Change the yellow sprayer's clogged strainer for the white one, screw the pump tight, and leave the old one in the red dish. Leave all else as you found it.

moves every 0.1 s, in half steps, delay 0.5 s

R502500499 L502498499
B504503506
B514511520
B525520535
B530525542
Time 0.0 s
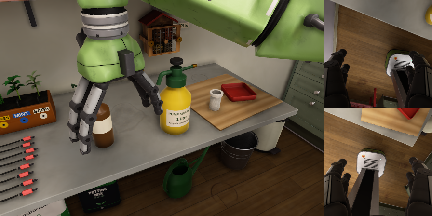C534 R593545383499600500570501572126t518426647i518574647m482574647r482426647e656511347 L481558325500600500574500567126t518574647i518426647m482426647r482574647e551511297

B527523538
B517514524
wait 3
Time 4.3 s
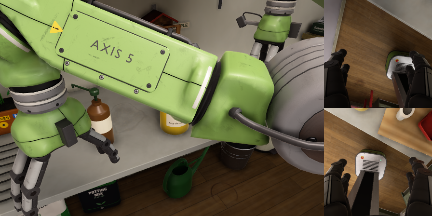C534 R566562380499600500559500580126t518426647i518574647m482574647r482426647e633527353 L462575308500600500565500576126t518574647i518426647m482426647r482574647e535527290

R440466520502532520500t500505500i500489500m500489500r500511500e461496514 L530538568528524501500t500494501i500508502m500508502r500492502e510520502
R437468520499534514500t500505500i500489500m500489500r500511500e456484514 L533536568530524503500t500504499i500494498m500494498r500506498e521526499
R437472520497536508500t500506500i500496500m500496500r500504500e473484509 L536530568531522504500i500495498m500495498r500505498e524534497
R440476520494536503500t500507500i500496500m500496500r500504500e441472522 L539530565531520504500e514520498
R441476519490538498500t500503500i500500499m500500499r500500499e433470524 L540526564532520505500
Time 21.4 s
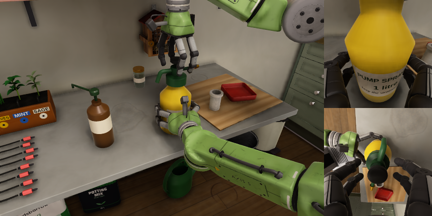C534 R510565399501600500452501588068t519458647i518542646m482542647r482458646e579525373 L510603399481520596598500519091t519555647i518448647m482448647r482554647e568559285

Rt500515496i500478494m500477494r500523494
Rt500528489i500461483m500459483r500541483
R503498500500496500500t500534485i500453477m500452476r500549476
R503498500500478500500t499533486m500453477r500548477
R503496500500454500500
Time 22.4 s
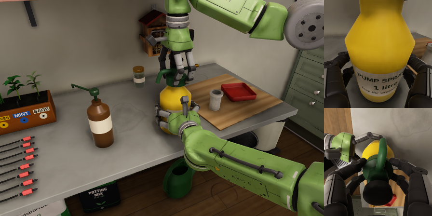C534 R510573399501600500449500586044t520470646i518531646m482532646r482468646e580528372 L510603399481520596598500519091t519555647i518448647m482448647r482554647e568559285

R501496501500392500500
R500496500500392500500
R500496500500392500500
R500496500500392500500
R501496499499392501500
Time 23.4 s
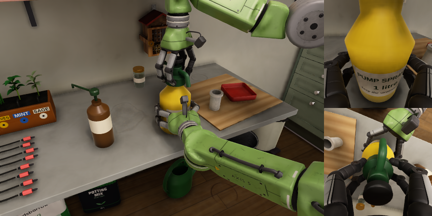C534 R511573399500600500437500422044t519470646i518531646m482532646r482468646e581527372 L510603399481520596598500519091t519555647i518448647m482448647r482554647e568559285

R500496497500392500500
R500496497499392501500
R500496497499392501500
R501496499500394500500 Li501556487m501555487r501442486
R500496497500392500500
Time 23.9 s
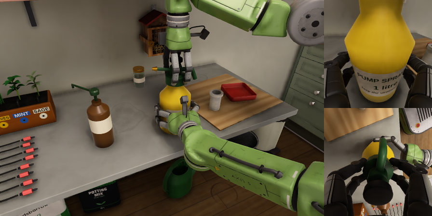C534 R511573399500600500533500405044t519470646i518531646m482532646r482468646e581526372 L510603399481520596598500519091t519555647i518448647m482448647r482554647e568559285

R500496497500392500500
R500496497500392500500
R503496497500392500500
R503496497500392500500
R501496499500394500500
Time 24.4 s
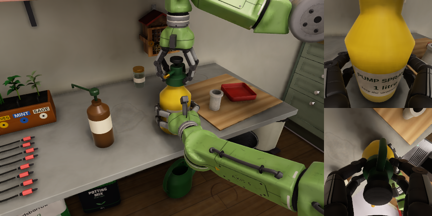C534 R511573400500600500597500477044t519470646i518531646m482532646r482468646e581524372 L510603399481520596598500519091t519555647i518448647m482448647r482554647e568559285

R501496499500392500500
R503496497500392500500
R503496497499396501500t499524492i501464486m501463486r501538485
R503496500499416501500t500508498i500487497m500486497r500514497
R503496500500438500500t500499500i500500501m500500501r500500501
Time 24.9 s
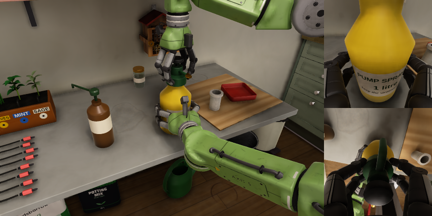C534 R510572399500600500571500570044t519470646i518531646m482532646r482468646e582521372 L510603399481520596598500519091t519555647i518448647m482448647r482554647e568559285

R503498500500466500500t500499500i500501500m500501500r500499500
Rt500499500i500501500m500501500r500499500
Rt500499500i500501500m500502500r500499500
R503498500t499495500i500505500m500505500r500496500
Rt499490500i500510500m500510500r500491500e501478499 Le499502501
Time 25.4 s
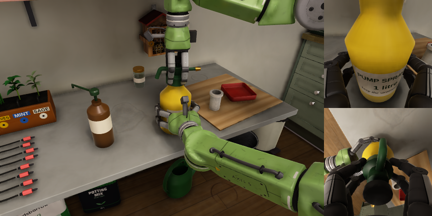C534 R510572399500600500490500600046t520469646i518531646m482533646r482467646e582518372 L510603399481520596598500519091t519555647i518448647m482448647r482554647e568559285

Ri500509500m500507500r500493500
Ri500505500
Ri500501500r500499500
R503488500501502501500
R503470500501508501500t499500501
R501448499500518500500
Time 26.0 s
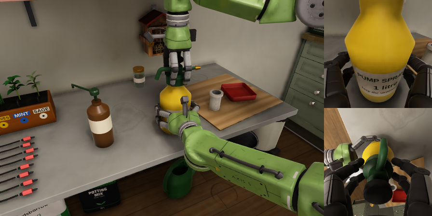C534 R510572399500600500481500598059t519463646i518538646m482539647r482462647e582515372 L510603399481520596598500519091t519555647i518448647m482448647r482554647e568559285

R501430499500530500500
R501440499500554500500
R503472500500584500500
R503494500500600500500
R503500500500606500500
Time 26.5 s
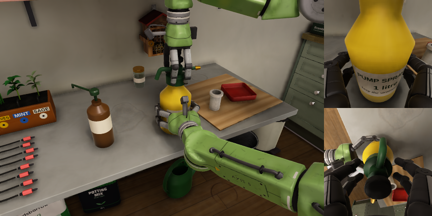C534 R511569399500600500483500599069t519457646i518543646m482543646r482458647e583514371 L510603399481520596598500519091t519555647i518448647m482448647r482554647e568559285

R503500500500608500500
R503500500499608501500
R503500500499608501500 Lt499467497i501556487m501555487r501442486
R501498499500608500500 Li501556487m501555487r501442486
R501498499500606500500 Li501556487m501555487r501442486
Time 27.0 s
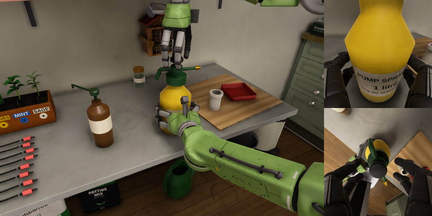C534 R511558399500600501543500590069t518457647i518543646m482543646r482458647e582511372 L510603399481520596598500519091t519555647i518448647m482448647r482554647e568559285

R503498500500606500500 Li501556487m501555487r501442486
R503500500500608500500 Li501556487m501555487r501442486
R503500500500608500500 Li501556487m501555487r501442486
R503500500499606501500 Li501556487m501555487r501442486
R503498500499606501500 Li501556487m501555487r501442486
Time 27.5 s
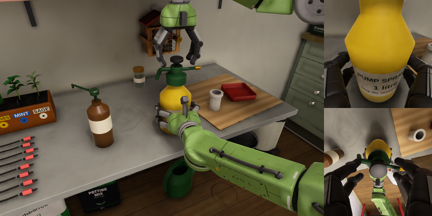C534 R511558399500600500599500510069t518457647i518543646m482543646r482458647e581515372 L510603399481520596598500519091t518555647i518448647m482448647r482554647e568559285

R501498499500608500500 Li501556487m501555487r501442486
R503498500500608500500 Li501556487m501555487r501442486
R503498500500608500500e497500503 Le499502501
R503498500499608501500
R503500500499606501500
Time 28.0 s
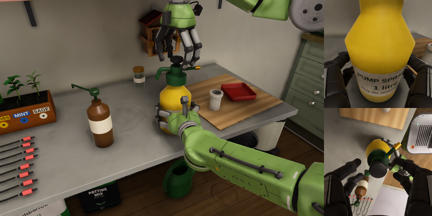C534 R511559399500600500561501421069t518457647i518543646m482543646r482458647e580519373 L510603399481520596598500519091t518555647i518448647m482448647r482554647e568559285

R503498500500606500500
R503498500500608500500
R501498499500608500500
R501498499499606501500
R503498500499606501500
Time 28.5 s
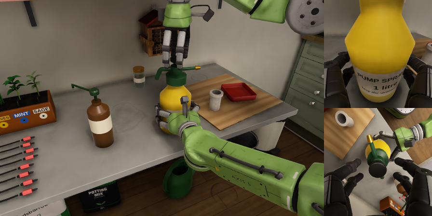C534 R511558399500600500464500407069t518457647i518543646m482543646r482458647e579521373 L510603399481520596598500519091t518555647i518448647m482448647r482554647e568559285

R503498500500608500500
R503500500500608500500
R503498500499608501500
R503498500500608500500
R503514500500590500500
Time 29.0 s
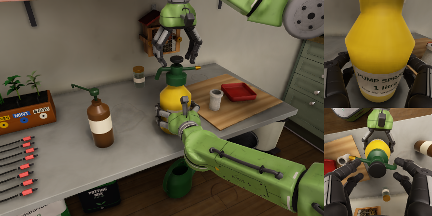C534 R510558399500600500402500481069t518457647i518543646m482543646r482458647e578523373 L510603399481520596598500519091t518555647i518448647m482448647r482554647e568559285

R504540499500560500500
R503554500500536500500
R501554499500520503500i500499500m500499500r500501500
R503540500500510503500t500506500i500494500m500494500r500506500
R504522502t500512500i500488500m500488500r500512500
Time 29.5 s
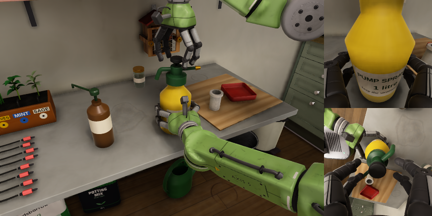C534 R510558399500600500433500574069t518457647i518543646m482543646r482458647e578524373 L510603399481520596598500519091t518555647i518448647m482448647r482554647e568559285

R503508500t500512500i500488500m500488500r500512500
Rt500511500i500489500m500489500r500511500
Rt500509497i500487497m500486497r500515497
Rt500522492i500469489m500467488r500533488
Rt500534485i500454477m500452476r500548476
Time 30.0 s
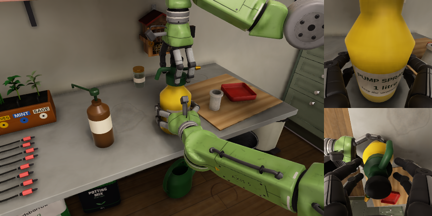C534 R510571399500600500461500592067t518459647i518541646m482541646r482459647e580528372 L510603399481520596598500519091t518555647i518448647m482448647r482554647e568559285

R503498500500486500500t500533486
R503496500500464500500m500453478
R503496500500438500500t499531487m500454478r500546478 L504506499
R501496499500414500500
R500496500500400500500
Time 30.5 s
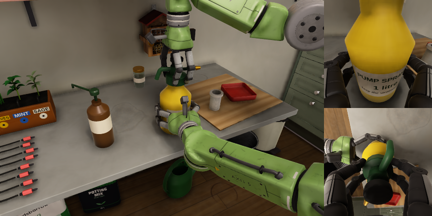C534 R511572399500600500461500592046t518469646i518531646m482532646r482468646e581529372 L510603399481520596598500519091t518555647i518448647m482448647r482554647e568559285

R501496501500394500500
R501496501500394500500 L504508499
R500496500500394500500
R500496500500394500500
R500496500501394501500
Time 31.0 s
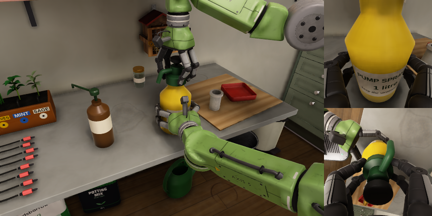C534 R511572399500600500420500560044t519470646i518530646m482532646r482468646e580529372 L510603399481520596598500519091t518555647i518448647m482448647r482554647e568559285

R500496500500394500500
R500496500500394500500
R500496500500394500500
R501496499500396500500
R501496499500396500500
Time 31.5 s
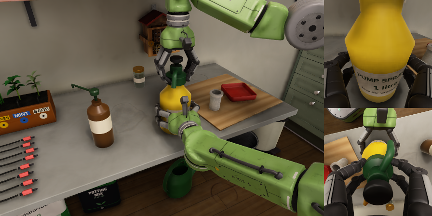C534 R511572399500600500406500465044t519470646i518530646m482532646r482468646e580528372 L510603399481520596598500519091t518555647i518448647m482448647r482554647e568559285

R500496500500394500500
R499496499501394501500
R500496497501394501500
R500494497500394500500
R500494497500394500500e499500501
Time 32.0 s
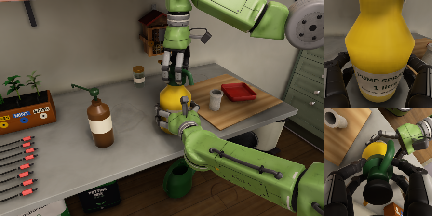C534 R511572399500600500477500403044t519470646i518530646m482532646r482468646e581528372 L510603399481520596598500519091t518555647i518448647m482448647r482554647e568559285

R500494497500394500500
R500492497500394500500
R501492499501394501500
R501492499501394501500e499502501 Le497498503
R500492497500394500500e497500500
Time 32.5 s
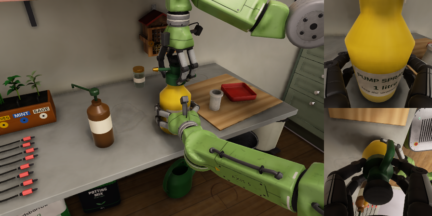C534 R511572399500600500569500428044t519470646i518530646m482532646r482469646e581528372 L510603399481520596598500519091t518555647i518448647m482448647r482554647e568559285

R500492497500394500500e497494500
R501490499500394500500e500494500
R501490499500396500500i501455479m501454478r501546478e500494500
R501490499500396500500i501455479m501454478r501546478e500494500
R504496499500394500500i501456479m501454478r501546478e500498500
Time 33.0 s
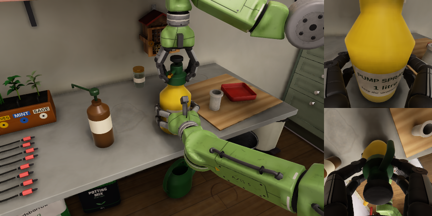C534 R511572399500600500596500528044t519470646i518530646m482532646r482469646e580528372 L510603399481520596598500519091t518555647i518448647m482448647r482554647e568559285

R503498500500408500500i501456479m501454478r501546478
R501496501500432500500i501456479m501454478r501546478
R503498500500458500500i501456479m501454478r501546478
R503498500500482500500i501455479m501454478r501546478
Ri501455479m501454478r501546478
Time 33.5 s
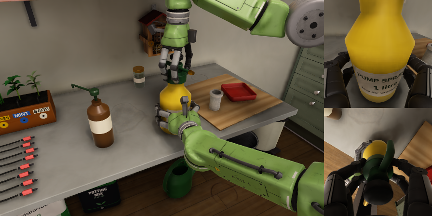C534 R510570399500600500539500592044t519470646i518530646m482532646r482469646e580527372 L510603399481520596598500519091t518555647i518448647m482448647r482554647e568559285

Ri502456479m502454478r502546478
Ri502456479m502454478r502546478
R503486500i502456479m502454478r502546478
R503470500i502455479m502454478r502546478e497478503 Le499502501
R506456500i502455479m502454478r502546478
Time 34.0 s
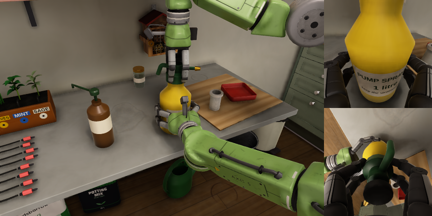C534 R511570399500600500494500600044t519470646i518530646m482532646r482469646e581527372 L510603399481520596598500519091t518555647i518448647m482448647r482554647e568559285

R513444502500502500500i502456479m502454478r502546478
R538456509500506500500i502456479m502454478r502546478
R571478518500510500500i502456479m502454478r502546478
R595496526500512500500t499530488i502455479m502454478r502546478
R605500528500514500500i502455479m502454478r502546478
R607500527499514499500i502456479m502454478r502546478
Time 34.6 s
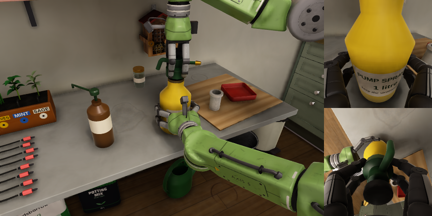C534 R511565399500600501495499600044t519470646i518530646m482532646r482469646e580523372 L510603399481520596598500519091t518555647i518448647m482448647r482554647e568559285

R605500528499514499500i502456479m502454478r502546478
R605500528500516500500i502456479m502454478r502546478
R606502529501516499500i502456479m502454478r502546478
R584502523500512497500i502456479m502454478r502546478
R542502513i502456479m502454478r502546478
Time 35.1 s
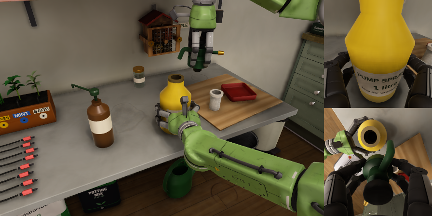C534 R533560405499600501505499600044t519470646i518530646m482532646r482469646e602518370 L510603399481520596598500519091t518555647i518448647m482448647r482554647e567559285

R510500505i502456479m502454478r502546478
Ri502456479m502454478r502546478
Ri502456479m502454478r502546478
Ri502456479m502454478r502546478
Ri502456479m502454478r502546478
